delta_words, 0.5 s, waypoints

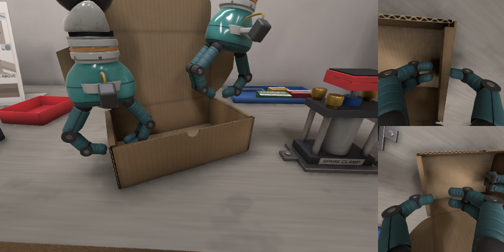R 54 109 344, -17 98 -8, -89 -19 -40, 26, tips 0 -22 129, 12 21 131, -12 21 130. L -124 177 260, 0 100 -1, -91 0 -42, 27, tips 0 23 129, 12 -22 130, -12 -22 130. Base. Head -22 27. Camera 202, 0 45 89, 100 0 0

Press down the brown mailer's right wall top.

R left 1 down 22 near 1 tipaway 0 close 1t500500500i500500500m500500500 L up 1 open 1t500500500i500501500m500501500 B500500500
